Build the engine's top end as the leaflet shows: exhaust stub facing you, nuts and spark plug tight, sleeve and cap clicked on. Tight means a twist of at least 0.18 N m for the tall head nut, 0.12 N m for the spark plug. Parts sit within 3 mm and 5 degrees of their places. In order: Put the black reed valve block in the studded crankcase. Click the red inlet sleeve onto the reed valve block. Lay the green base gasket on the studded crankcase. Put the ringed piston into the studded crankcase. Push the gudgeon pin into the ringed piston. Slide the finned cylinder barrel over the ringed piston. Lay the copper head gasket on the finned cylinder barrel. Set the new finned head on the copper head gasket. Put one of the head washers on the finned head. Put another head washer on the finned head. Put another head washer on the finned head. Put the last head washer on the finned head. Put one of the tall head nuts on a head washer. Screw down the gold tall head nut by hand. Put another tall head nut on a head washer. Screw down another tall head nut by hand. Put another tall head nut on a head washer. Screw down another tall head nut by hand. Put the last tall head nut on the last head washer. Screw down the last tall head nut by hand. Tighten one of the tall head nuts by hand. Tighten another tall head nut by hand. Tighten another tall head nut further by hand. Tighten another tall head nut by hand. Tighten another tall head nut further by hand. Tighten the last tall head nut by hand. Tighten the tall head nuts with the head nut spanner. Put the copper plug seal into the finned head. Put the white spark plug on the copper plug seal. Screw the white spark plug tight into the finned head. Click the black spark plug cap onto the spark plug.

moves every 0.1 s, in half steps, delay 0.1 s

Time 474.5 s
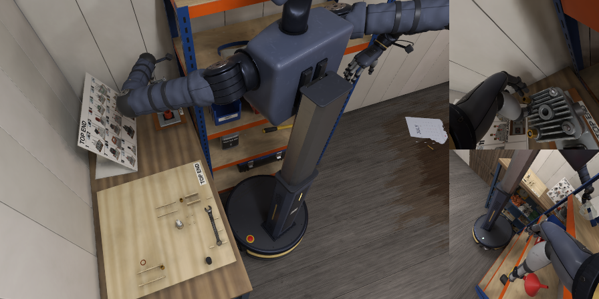C556 R646723493500600500412500452096t515488623i521606624m504606625r487607622l472604602e668623451 L405736512494600502556505417029t515476624i524431625m506432625r490460566l479461560e421669412

L498500502506402499500
L500500502506400499500
L500500502504398499500e540526583
L500502500504398499500
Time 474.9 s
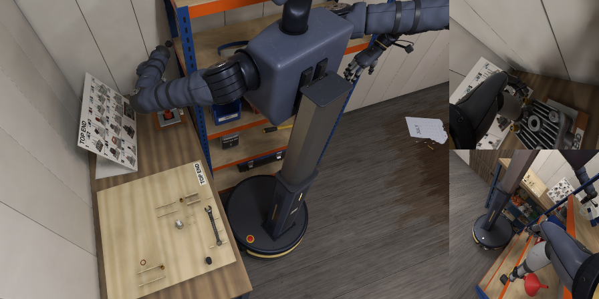C556 R646723494500600500412500452096t515488623i521606624m504606625r487607622l472604602e668623451 L405736512494600503597506476029t515475624i524431625m506432625r490460566l479461560e427678422

L500500500504398499500
L502502500503398497500
L502500500505398497500e559488597
L504500499503426497500
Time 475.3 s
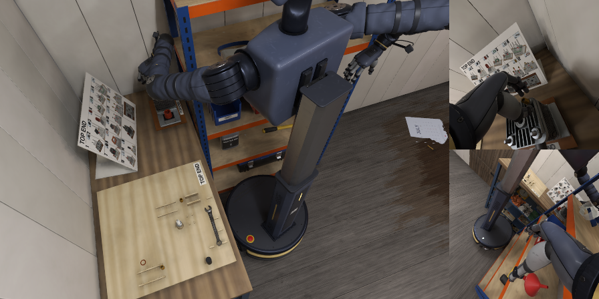C556 R646723493500600500412500452096t515488623i521606624m504606625r487607622l472604602e668623451 L404736512494600503587504550029t515475624i524431625m506432625r490460566l479461560e437681442

L504500499500466500500
hold
hold
hold
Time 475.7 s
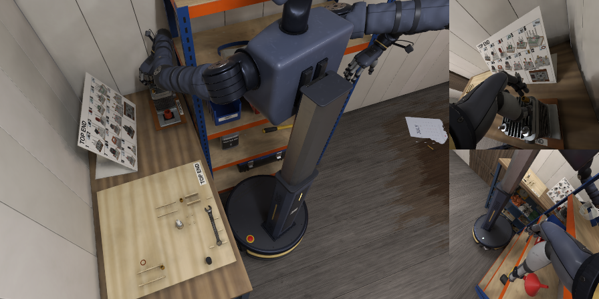C556 R646723494500600500412500452096t515488623i521606624m504606625r487607622l472604602e668623451 L405736513493600502572504570029t515475624i524431625m506432625r490460566l479461560e443679451

hold
hold
hold
L500500500
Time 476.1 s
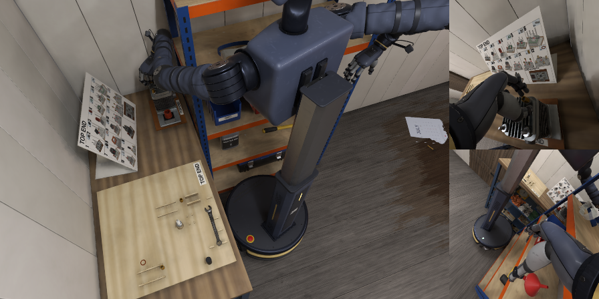C556 R646723493500600500412500452096t515488623i521606624m504606625r487607622l472604602e668623451 L405736512493600502572504569029t515475624i524431625m506432625r490460566l479461560e443679451

hold
hold
hold
Lt500496500i500505500m500504500
L500500500500502500500
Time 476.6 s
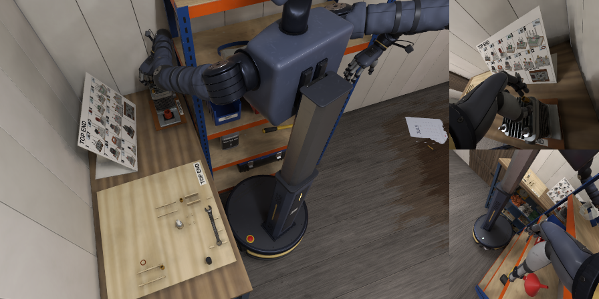C556 R646723493500600500412500452096t515488623i521606624m504606625r487607622l472604602e668623451 L405736512493600502572504569029t515475624i524431625m506432625r490460566l479461560e443679451

L500500500t500496500i500505500m500504500
L500500500500510500500t500496500i500505500m500504500
L500500500498546500500i500505500m500504500
L498500500494582501500t500497500i500506500m500504500
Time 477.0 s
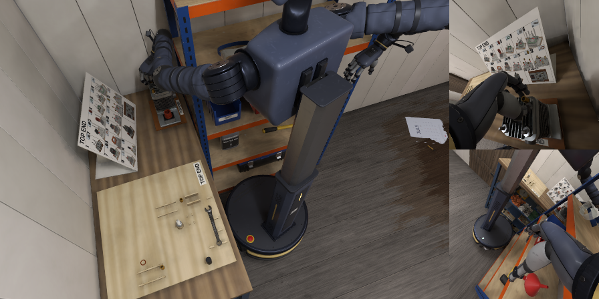C556 R646723494500600500412500452096t515488623i521606624m504606625r487607622l472604602e668623451 L405736513493600502574504567019t515471624i524437626m506437625r490460566l479461560e443679450

L497500497492600502500t500496500i499506500m500499500e440500409
L500500498492604502500i499506500m500498500
L502500498494604501500t500496500i500506500
L500500500494602501500t499499500i500501500m500501500e453474412
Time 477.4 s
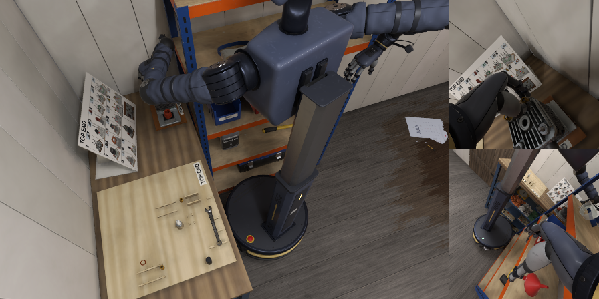C556 R646723493500600500412500452096t515488623i521606624m504606625r487607622l472604602e668623451 L405736513493600501600507504011t516467624i524445626m506438625r490460566l479461560e432680432

L500500498494602501500t499494498i499502498m500504499r500500499l500500499
L498500498494602501500t500488496i499504498m500507498r500500497l500500497
L496500499494596501500t501484494i499506497m500507497
L494498499496588499500r500500497l501500497e477454470
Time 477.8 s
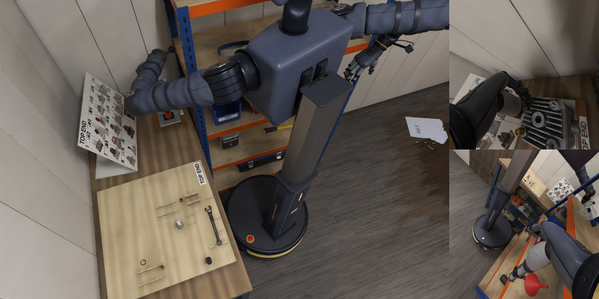C556 R646723493500600500412500452096t515488623i521606624m504606625r487607622l472604602e668623451 L406737512493600501574506433005t516464624i523447625m506441624r490460565l479461558e424674416

L492498502496578499500i499505498m500506498r500500497
L492496502498566500500t498488496r500500497l501499498
L493496504498560500500t497488496r500500497l500500498
L491496504498558500500i499503499m499506497r500500497l500500498
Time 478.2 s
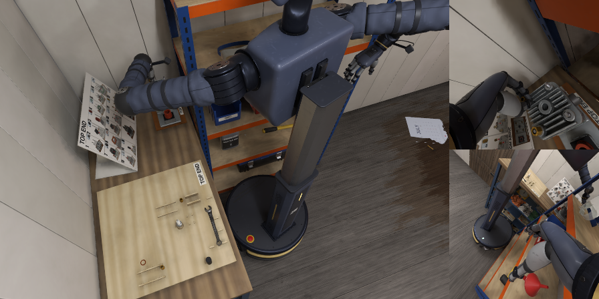C556 R646723493500600500412500452096t515488623i521606624m504606625r487607622l472604602e668623451 L406737512493600501523502403001t518462623i523451624m506442624r490460561l479460555e420666412

L491496504498560500500
L491496504498560500500t496487495r500499498l500499498
L491498506498560500500
L491498506496570501500
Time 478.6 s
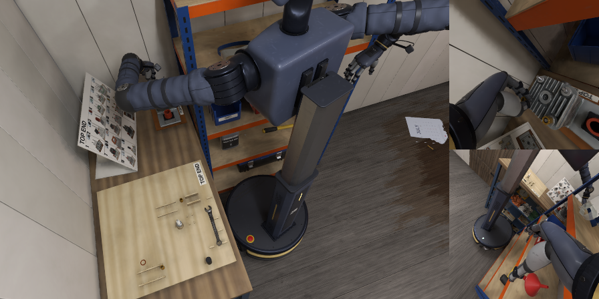C556 R646723493500600500412500452096t515488623i521606624m504606625r487607622l472604602e668623451 L406737512493600501479499402000t519462623i523451624m506443624r491460558l479460553e421667415

L491498506494586501500t495488496r499499499l500499499
L494496510496574501500t495489496i499504499m500506498
L496496509500536498500t494492497i498505498m500507497r500499499
Lr500498499
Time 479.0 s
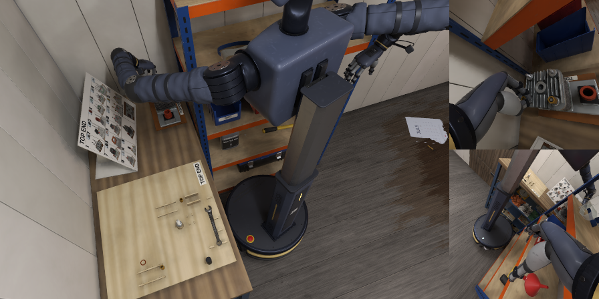C556 R646723493500600500412500452096t515488623i521606624m504606625r487607622l472604602e668623451 L405737511493600502430496428000t519458622i523451624m505443624r490459557l479459551e425669429

L496496509500500500500
L496496509
hold
hold
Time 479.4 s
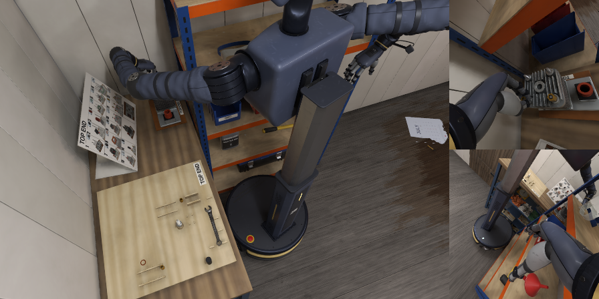C556 R646723493500600500412500452096t515488623i521606624m504606625r487607622l472604602e668623451 L405737511493600502427496431000t518460623i523451624m505443624r490457556l478458551e426669431

Lt493490496e499488506
hold
hold
hold
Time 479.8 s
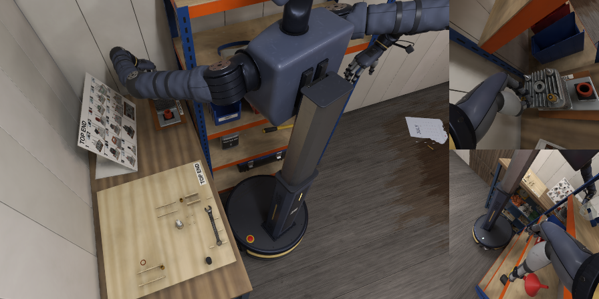C556 R646723493500600500412500452096t515488623i521606624m504606625r487607622l472604602e668623451 L405737511493600501427496431000t518461623i522451624m505443624r490457556l478458551e425668431

hold
L499502504500500500500t492488495i499504498
hold
L497502505t502488496m500506498
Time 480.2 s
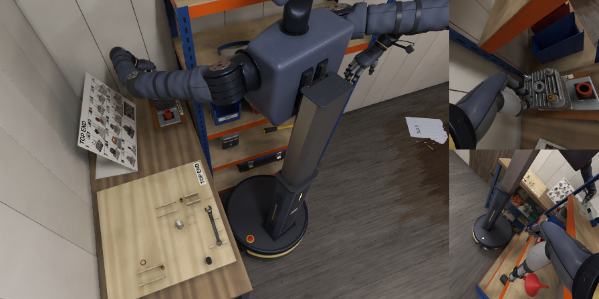C556 R646723493500600500412500452096t515488623i521606624m504606625r487607622l472604602e668623451 L405737511493600502427496432000t515460623i522453623m505443624r490457556l478458551e425668431

hold
Lt503488496i500501500m500506498
Li500502500m500507497
L500500502500500500500t500489496m500508497
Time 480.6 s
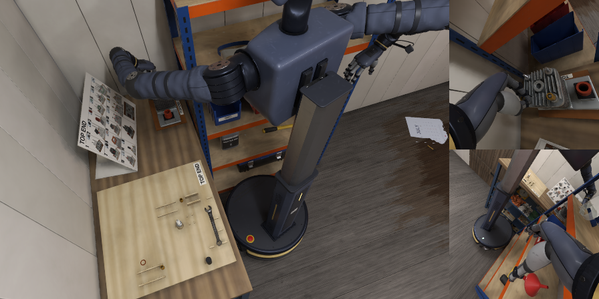C556 R646723493500600500412500452096t515488623i521606624m504606625r487607622l472604602e668623451 L405737511493600502427496432000t516459623i522454623m506442625r490457556l478458551e425668430

Lt499488495i499503499
L498502502
hold
Li500502499
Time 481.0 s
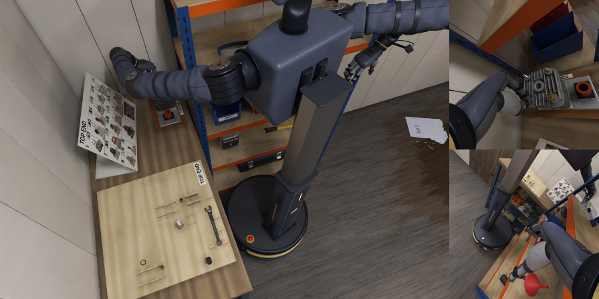C556 R646723493500600500412500452096t515488623i521606624m504606625r487607622l472604602e668623451 L405737511493600502427496432000t516460623i522455623m506441625r490457556l478458551e425668430

L497500507500498500500t499494498i500501500m500505498
L497498513500494498500t500499500i500499500m500501500
L497498513t500501500i500498500m500499500
L497498513502496500500t499502500i500497500m500497500
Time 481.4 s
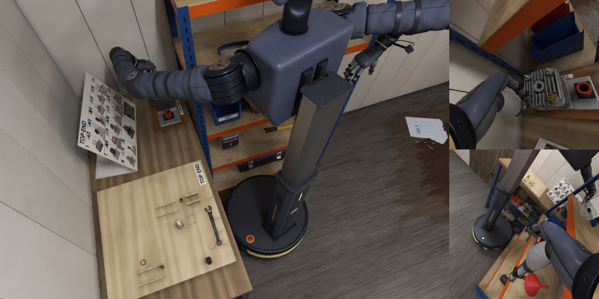C556 R646723493500600500412500452096t515488623i521606624m504606625r487607622l472604602e668623451 L405737511493600501428496431000t516462624i522455623m506440626r490457556l478458551e425668430

L497498513502474502500t499503499i500496500m500497499
L496498511504438501500t499509500i501485502m500492500r500502502l500501501
L494496512508420500500t499512500i502474502m500492500r500501504l500501503
L494494512508426498500t499509501i502471503m500496500r500501505l500501504e480480447
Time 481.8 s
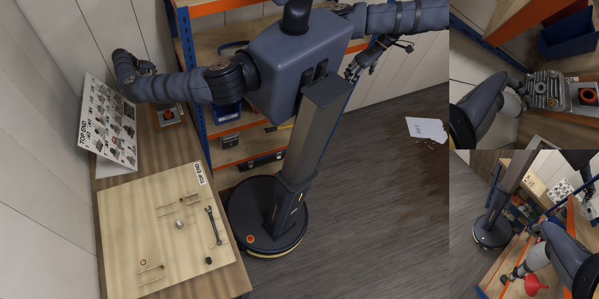C556 R646723493500600500412500452096t515488623i521606624m504606625r487607622l472604602e668623451 L405737511492600500445496417007t516466624i522452622m506435625r490457556l478459551e423668423

L496498509506436499500i500479501r500501506l500501505
L501502504506440499500i500498501r500500504
L502500500506440499500i500506501m501500500r500500502l500500503
L503496497506442499500r500500502e498500482
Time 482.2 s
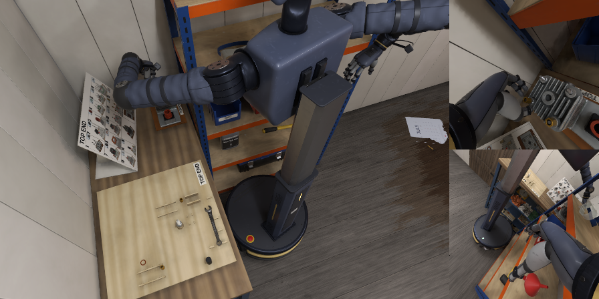C556 R645723494500600500412500452096t515488623i521606624m504606625r487607622l472604602e668623451 L404737513492600501492500400033t515475625i524424625m506431625r490459563l478460557e420664415

L501496498506442499500
L500500500504438499500l501500501
L498502502504430499500i500501500r500501501
L498502502506420499500l500501501
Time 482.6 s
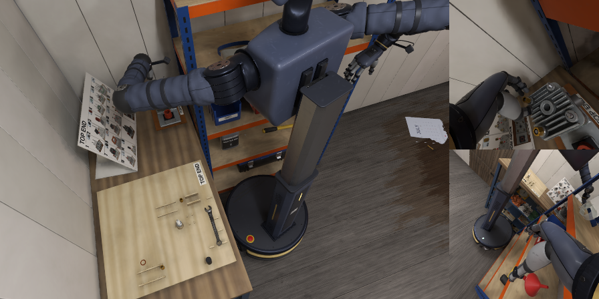C556 R646723493500600500412500452096t515488623i521606624m504606625r487607622l472604602e668623451 L405736512493600501536504407029t515475625i524431626m507431625r490459565l478460559e420665412

L498500502506410499500r500501501l500501501e519532537
L500498502506400501500
L500498502506396501500
L500502500506396499500e539526581
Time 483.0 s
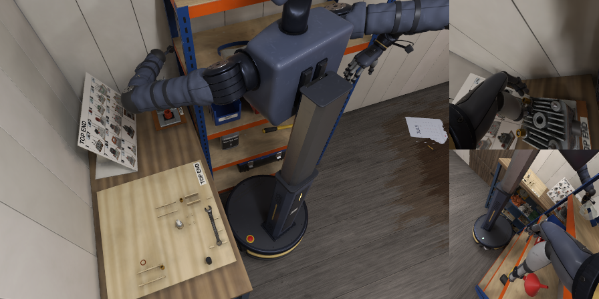C556 R646723493500600500412500452096t515488623i521606624m504606625r487607622l472604602e668623451 L405736512494600501580506440029t515475625i524431626m507431625r490460566l479461560e424673419

L500502500506396499500
L500500500506394499500
L502502500505394497500
L502500500505396497500
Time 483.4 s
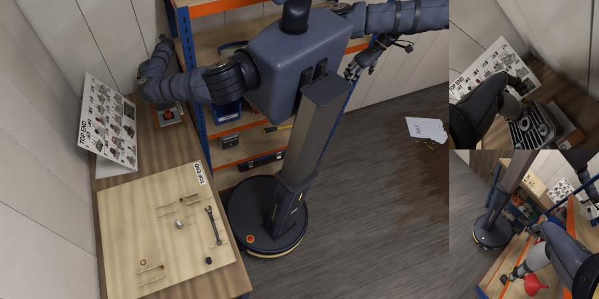C556 R646723494500600500412500452096t515488623i521606624m504606625r487607622l472604602e668623451 L404736513493600502597506524029t515475625i524431626m507431625r490460566l479461560e433678437

L504500499502426500500
L506502499498468500500
L502500498e502492508
hold
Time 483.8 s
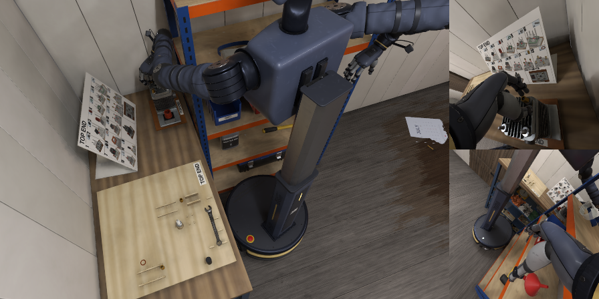C556 R646723494500600500412500452096t515488623i521606624m504606625r487607622l472604602e668623451 L405736513493600501571505570029t515475625i524431626m507431625r490460566l479461560e443677452

hold
L500500500500502498500t500498500i500502500m500502500
Lt500494500i500506500m500505500
L500500502500502500500m500505500
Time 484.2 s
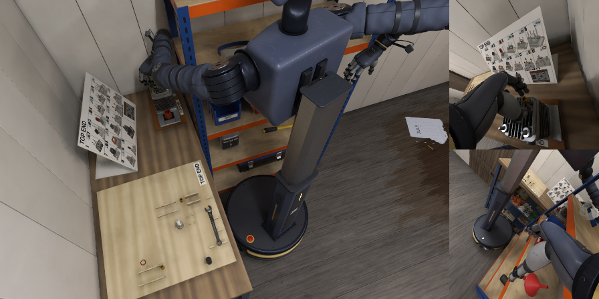C556 R646723493500600500412500452096t515488623i521606624m504606625r487607622l472604602e668623451 L405736512493600501572504570028t515475625i524432626m507432625r490460566l479461560e442677452

L500500500500510500500t500495500i500506500m500506500
L500500498498548500500t500495500i500506500m500506500
L498500498494586501500t500495500i500506500m500506500
L500500498492604502500t500495500i500506500m500500499e438494410
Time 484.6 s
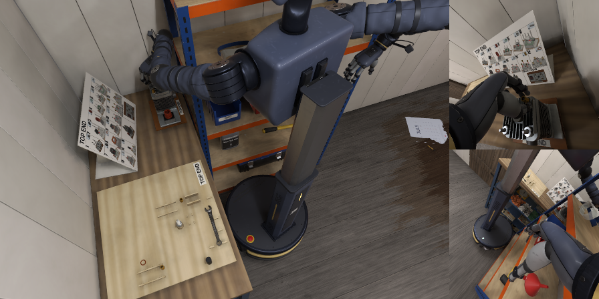C556 R646723494500600500412500452096t515488623i521606624m504606625r487607622l472604602e668623451 L405736513493600501582505557014t515468625i524440626m507438626r490460566l479461560e439678447

L500500498492608500500t500495500i500506500
L500502498492610500500t500500499i500506500
L500502498492608500500t500490497i499504498m499506499r500500499l500500499
L497500497492608500500t500481493i498507496m499511497r500500497l501500497e461466421
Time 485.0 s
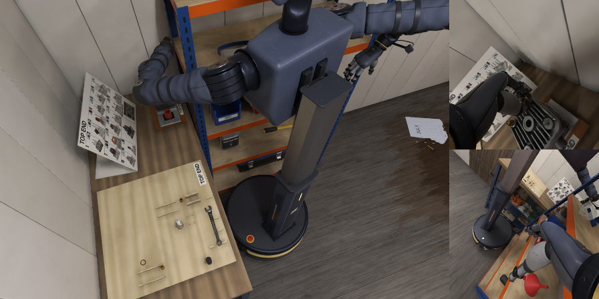C556 R646723493500600500412500452096t515488623i521606624m504606625r487607622l472604602e668623451 L405736513493600500598507480008t517465625i524447626m507439625r490460566l479461560e428675428

L495500497494606499500t501474489i497508495m499513495
L493498497494594501500r500500497l501499497e475458454
L492498500496582501500i498507497m499512494r500500497l501500497
L492498502496568499500t498479491r500500497l500500498e486462493
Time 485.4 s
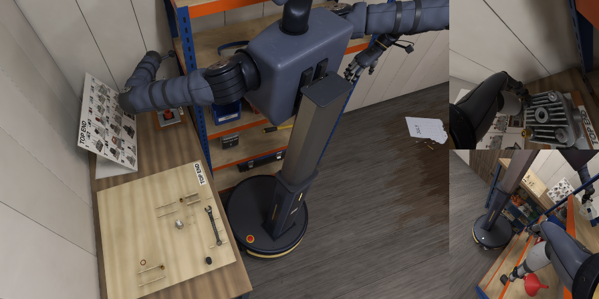C556 R646723493500600500412500452096t515488623i521606624m504606625r487607622l472604602e668623451 L406737512492600499556504417000t519460623i522450624m506443625r490460563l479461557e421668414

L490498502498538500500t498482492m500511495r500500497l500500498e492474500
L490498502502512500500r500499497l500500498
L490498502l500499498
Lt497481491i498508496r500499498l500499498
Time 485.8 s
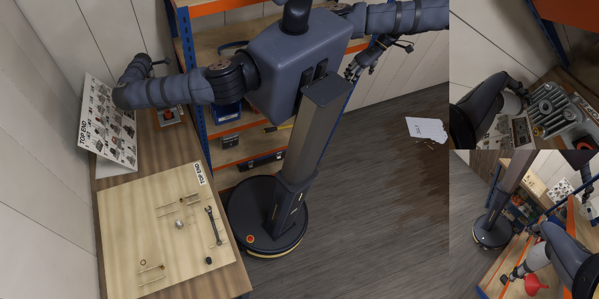C556 R646723494500600500412500452096t515488623i521606624m504606625r487607622l472604602e668623451 L406737512492600500526502403000t521457622i522450624m505444625r490460559l479461554e419663413

Lt497486494i499506497m500508496
L492500502500496500500t498497499i500502499m500501499r500500501l500501501
L492500500500494500500t499504501i500497500m500496501r500501502l500501502
Lt498507501i500495500m500493501r500501503l500501502
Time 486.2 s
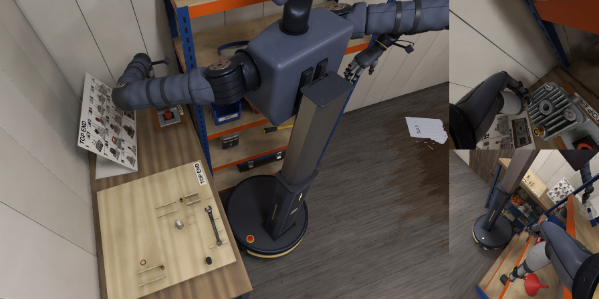C556 R646723493500600500412500452096t515488623i521606624m504606625r487607622l472604602e668623451 L406736512492600501526503404000t522455622i523448625m505447624r490459558l479460552e419663413

L494502499500490500500t498508501i500495500m500493501
L496502499502458500500t495518502i501488501m500488501r500500502l500500502e512540499
L496500499504426499500t492520502i500489501m501491501r500500502l501501502e523564503
L496500499506406501500t491518501i500492500r500500502l500500502
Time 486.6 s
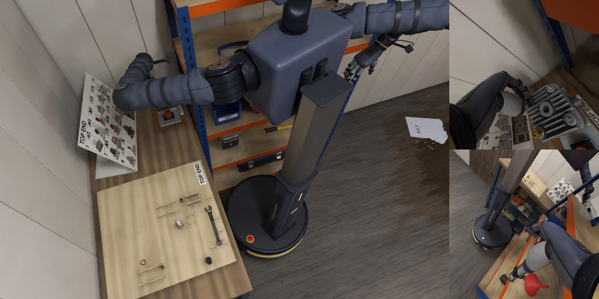C556 R646723494500600500412500452096t515488623i521606624m504606625r487607622l472604602e668623451 L405736513493600500539503408011t522464623i523440625m505437625r490460561l479461555e420666413

L498498502508396500500t496505501r500500502l500500502
L501500504509390502500t500498500i500498500r500500502l500500502
L501500504509390502500r500500502e542532585
L503500503506418501500t501497500r500500502l500500502
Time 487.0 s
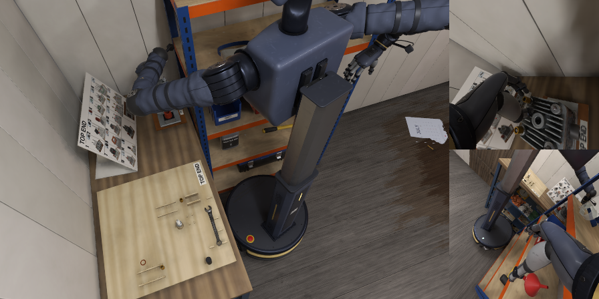C556 R646723493500600500412500452096t515488623i521606624m504606625r487607622l472604602e668623451 L405736512493600500591506459031t514478624i523432625m506431626r490460563l479461557e427678421

L500498502502460502500
Lr500500502
L500498498
hold
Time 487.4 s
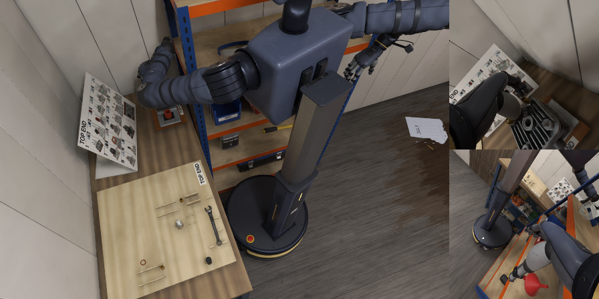C556 R646723494500600500412500452096t515488623i521606624m504606625r487607622l472604602e668623451 L405737512492600500600508496029t515475624i523431625m506431626r491460565l479461559e431680430

hold
hold
hold
hold
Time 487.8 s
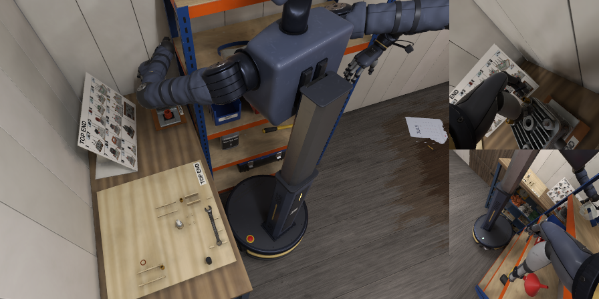C556 R646723494500600500412500452096t515488623i521606624m504606625r487607622l472604602e668623451 L405736512492600500600508496029t515475624i523431625m506431626r491460566l479461559e431680430

hold
hold
L500500498500500498500t500499500i500501500m500501500
L497502497500500490500t500495500i500505500m500506500
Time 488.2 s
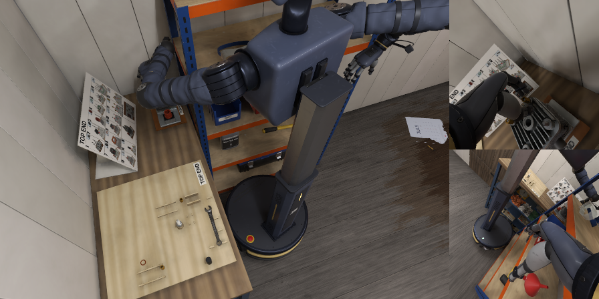C556 R646723493500600500412500452096t515488623i521606624m504606625r487607622l472604602e668623451 L405736512492600500600508496029t515475624i523431625m506431626r491460566l479461559e431680430

L495502495500500484500
L495500495t500495500i500505500m500506500
L497500497499500496500t500496500i500505500m500506500
Lt500496500i500505500m500506500
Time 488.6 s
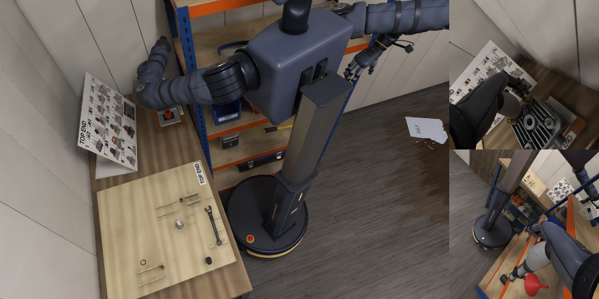C556 R646723494500600500412500452096t515488623i521606624m504606625r487607622l472604602e668623451 L405737512500600500600500496018t515470624i523436625m506438626r491460566l479461559e430680429

L500498500500506500500t500496500i500505500m500506500
L500500500500536500500t499500500i500505500m500506500
L498502500500568500500t500501500i500506500m500506500e471482445
L498500500500584500500i500506500m500500499
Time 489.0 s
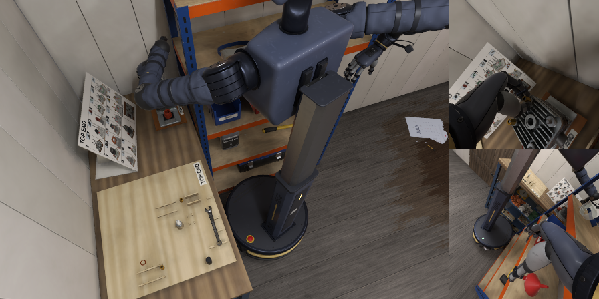C556 R646723494500600500412500452096t515488623i521606624m504606625r487607622l472604602e668623451 L405737512500600500599500484009t515468625i523443626m506444626r491460566l479461559e429679427

L498500500500586500500t500494499i500502499m500502498
L502500500500586498500t501487496i499504497m500505497r500499498l500499499
L502500502500586498500t501482494i498508496m500508496r500500497l501500497
L500500502502580500500t502483495i497511496m499507497l501499497e482468477
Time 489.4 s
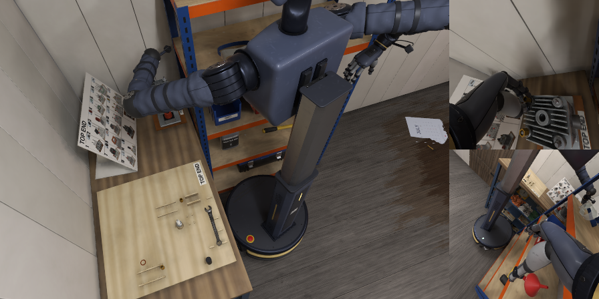C556 R645723493500600500412500452096t515488623i521606624m504606625r487607622l472604602e668623451 L404737512500600499570499429006t515466624i524443626m506448624r491460566l479461559e424674415

L502498502502572500500r500500497
L500500502502568498500i498511496r499500497l501500498
L500500502500568498500i498512495l500500498
L500500502500568500500t501485494r500500497l500500498
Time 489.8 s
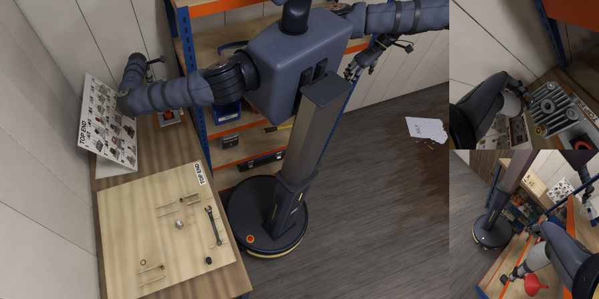C556 R646723493500600500412500452096t515488623i521606624m504606625r487607622l472604602e668623451 L404737512500600499528499404004t515465624i523443626m505450624r491460562l479460556e421669412

L500500502500570500500m500501499l500500498
L502498502500574500500t503485494r500499497l500499498
L502498502500578500500
L501498504502582500500
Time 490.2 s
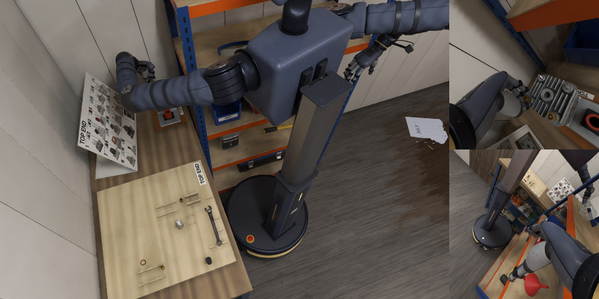C556 R646723493500600500412500452096t515488623i521606624m504606625r487607622l472604602e668623451 L404737512500600499470499405001t514464623i524443626m505452622r490460559l479460553e423671419

L503498503502564500500t504486495i497513495r500499498l500499499
L504498501500530500500
hold
Lm501500501r499499499l500499499
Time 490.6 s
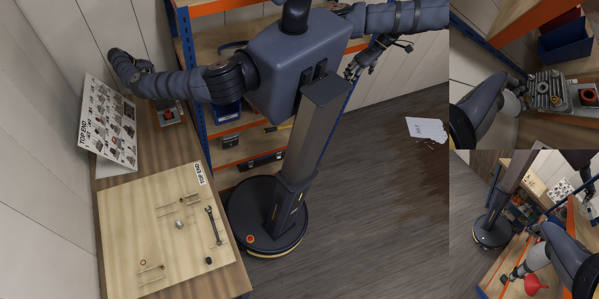C556 R646723494500600500412500452096t515488623i521606624m504606625r487607622l472604602e668623451 L404737512500600500433500426001t514464624i524444626m505453622r490459557l478459552e428671433

hold
hold
hold
hold
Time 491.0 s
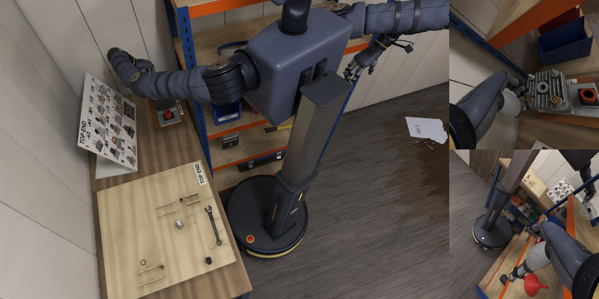C556 R645723494500600500412500452096t515488623i521606624m504606625r487607622l472604602e668623451 L404737512500600500433500426001t514464624i524444626m506453623r489458556l478458551e428671434

L502498500
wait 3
Lt502492498i499507498
L502498500500498500500t500499500i500501500
Lt500501500i500499500m500498500
L502500500500492502500t500502500i499497500m500497500
L502500498498462502500t500503499i499496499m500495500e479500445
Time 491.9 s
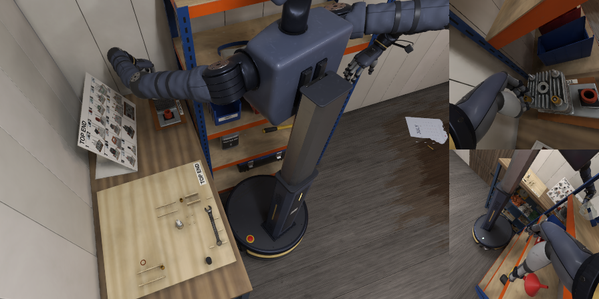C556 R646723494500600500412500452096t515488623i521606624m504606625r487607622l472604602e668623451 L404737513500600500433500425004t514466624i524443626m506453623r489458556l478458551e428671434

L499500496498430500500t501506499i500493499m500488501r500501502l500501501
L499500496500418500500t501511500i500490500m500479502r500501504l500501502
L502500498502424502500t501508501m500482502r500502507l501502505
L502500500502430502500t500502501m500491501l501501503
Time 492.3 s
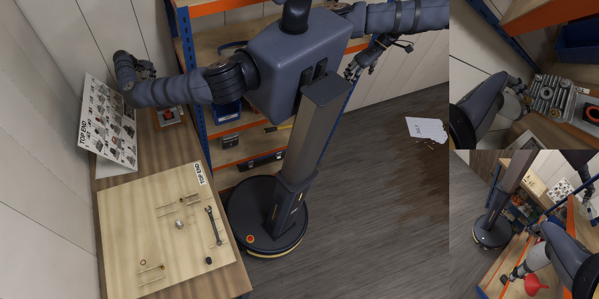C556 R646723493500600500412500452096t515488623i521606624m504606625r487607622l472604602e668623451 L404737512500600498470498405021t515473624i524435625m506439624r490459558l478459552e423670420

L502500502502432500500i500499500m500499500r500500504l501501505
L500500502502434500500t500498500r500500502l501501504
L500500500500436500500m500501500r500500502l501501503
L500500500500434500500r500500502
